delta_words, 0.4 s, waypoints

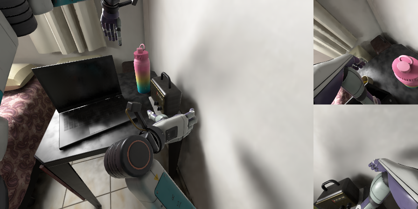R 47 287 305, -2 38 93, 100 0 3, 93, tips 15 -23 116, 21 116 111, 4 118 115, -12 119 111, -29 114 89. L -192 152 669, -1 100 -5, 42 -4 -91, 93, tips 15 10 122, 21 -104 119, 4 -105 123, -12 -106 119, -28 -101 98. Camera 1170, 0 64 77, 100 0 0

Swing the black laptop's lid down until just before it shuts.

R right 0t500500500i500500500m500500500r500500499l500500500 L left 111 down 25 near 44 tipaway 3 ccw 1 tipright 1t500500500i500499500r500500500l500500500
